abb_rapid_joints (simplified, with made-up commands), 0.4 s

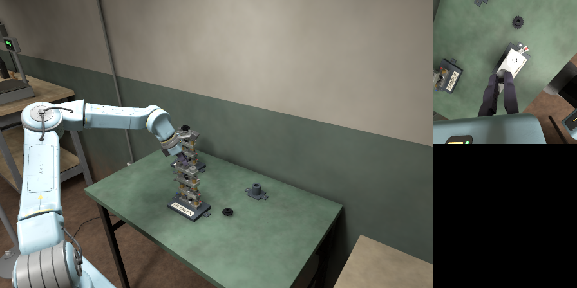R joints -64 55 -80 102 -116 -59 36, 589 96 214, 30 -30 -91, -72 -70 0, 11. Torso joints 493. Base. Camera -26 -592 767, 67 58 -47, 63 -77 -5
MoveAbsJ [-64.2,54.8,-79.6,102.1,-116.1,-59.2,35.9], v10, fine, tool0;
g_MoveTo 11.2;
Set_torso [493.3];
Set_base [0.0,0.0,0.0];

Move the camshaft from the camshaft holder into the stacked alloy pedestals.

MoveAbsJ [-64.2,55.0,-79.4,102.5,-115.9,-58.7,35.4], v10, fine, tool0;
g_MoveTo 42.3;
Set_base [0.1,0.0,0.0];
